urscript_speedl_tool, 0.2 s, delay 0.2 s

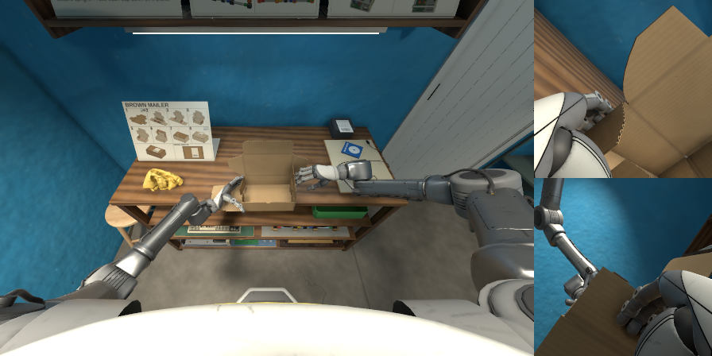R 158 630 443, -64 77 0, -77 -64 0, 61, tips 12 12 134, 25 90 136, 6 89 136, -11 91 132. L -92 684 440, 100 8 -1, -1 -1 -100, 104, tips 6 34 120, 26 -133 120, 7 -132 123, -11 -132 120. Base. Head 0 52. Camera 1546, 0 79 61, 100 0 0

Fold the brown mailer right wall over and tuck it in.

speedl(in_tool([0.002, 0.045, 0.034, 0.00, 0.00, 0.00]), a=5) # right
rq_move(109) # right
set_thumb([-0.001, 0.005, 0.005]) # right
set_index([0.000, -0.009, 0.005]) # right
set_middle([0.000, -0.011, 0.001]) # right
set_ring([0.000, -0.004, -0.005]) # right
speedl(in_tool([0.000, 0.000, 0.000, 0.00, 0.00, 0.00]), a=5) # left
rq_move(0) # left
set_thumb([0.000, 0.000, 0.000]) # left
set_index([0.000, 0.000, 0.000]) # left
set_middle([0.000, 0.000, 0.000]) # left
set_ring([0.000, 0.000, 0.000]) # left
set_base([0.000, 0.000, 0.00])
set_head([0.00, 0.00])
